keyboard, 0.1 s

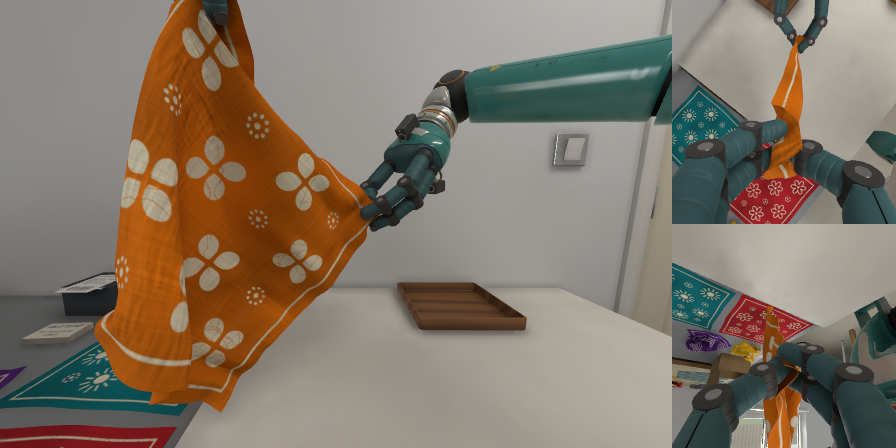R 45 28 298, -58 71 -39, 60 5 -80, 0, tips 0 -3 146, 12 3 147, -12 4 148. L -96 -144 211, 24 94 25, 58 7 -81, 0, tips 0 4 143, 12 -6 145, -12 -5 145. Base. Head 0 8. Camera 1084, 0 14 99, 100 0 0

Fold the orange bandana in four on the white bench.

R> a2 r4 w4 i4 q1 l1 L> a1 f4 s6 q2
